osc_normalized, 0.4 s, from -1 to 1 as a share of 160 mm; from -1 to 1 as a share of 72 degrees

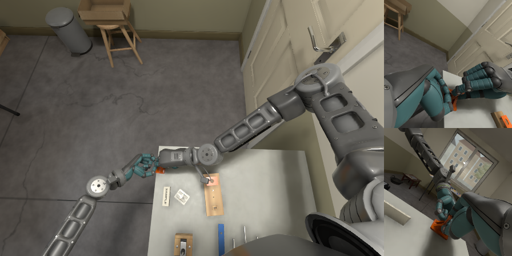R 369 18 29, 22 39 -89, 46 77 45, 1, tips 17 37 123, 16 60 124, 7 45 62, -10 43 56. L 376 34 10, -53 -74 -41, -85 45 27, 0, tips 17 -37 106, 19 -53 108, 6 -44 68, -10 -41 60. Base. Camera 209 -28 730, 31 -18 -93, -50 -87 0

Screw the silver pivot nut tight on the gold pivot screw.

[0.000, 0.000, 0.000, 0.000, 0.000, 0.000, 1.00, 0.000, 0.000, 0.000, 0.000, 0.000, 0.000, 0.000, 0.000, 0.000, 0.000, 0.000, 0.000, 0.007, -0.003, 0.003, -0.078, -0.094, -0.036, 1.00, 0.004, -0.006, 0.001, 0.000, 0.000, 0.000, 0.000, 0.000, -0.015, 0.000, -0.005, -0.016, 0.000, 0.000, 0.000]
